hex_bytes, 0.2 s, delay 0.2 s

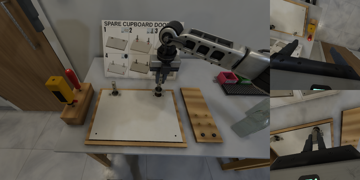R 114 368 366, 0 100 0, 100 0 -1, 16. L -287 105 286, 0 100 0, -100 0 0, 110. Base. Head 0 50. Camera 1320, 0 77 64, 100 0 0

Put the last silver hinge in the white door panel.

7FF801875800800800FF8800800800800800800000800800800800800
